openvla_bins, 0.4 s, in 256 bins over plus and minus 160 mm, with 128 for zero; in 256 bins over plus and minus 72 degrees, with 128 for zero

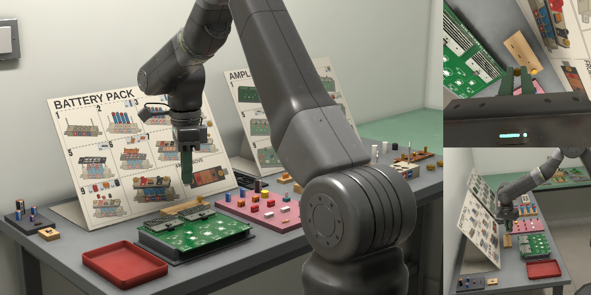R -76 64 1439, 1 96 27, -18 -26 95, 12. Base. Camera 529, -1 -96 -27

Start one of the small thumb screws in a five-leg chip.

111 142 64 128 128 128 19 128 128 128
